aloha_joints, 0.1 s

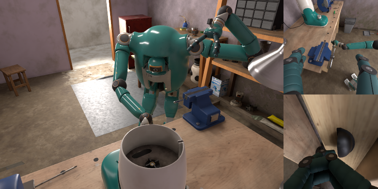R joints 71 9 -59 54 -34 -37 90, 699 95 14, 91 29 -29, 28 9 96, 0, tips 0 3 130, 12 -33 63, -12 -33 63. L joints 33 85 56 138 -70 94 -62, 345 279 444, 67 -36 -64, -53 -84 -8, 126, tips 0 75 145, 12 -74 147, -12 -74 147. Torso joints 415. Camera 1330 284 737, -83 -27 -49, -30 95 -3
[0.581, 1.480, 0.975, 2.415, -1.229, 1.649, -1.081, 1.00, 0.000, 0.075, 0.145, 0.012, -0.074, 0.147, -0.012, -0.074, 0.147, 1.231, 0.154, -1.038, 0.940, -0.593, -0.652, 1.577, 0.00, 0.000, 0.003, 0.130, 0.012, -0.033, 0.063, -0.012, -0.033, 0.063, 0.415]

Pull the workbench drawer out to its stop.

[0.581, 1.481, 0.975, 2.415, -1.228, 1.649, -1.080, 1.00, 0.000, 0.075, 0.145, 0.012, -0.074, 0.147, -0.012, -0.074, 0.147, 1.259, 0.124, -1.030, 0.878, -0.595, -0.628, 1.586, 0.00, 0.000, 0.001, 0.130, 0.012, -0.004, 0.028, -0.012, -0.003, 0.026, 0.415]
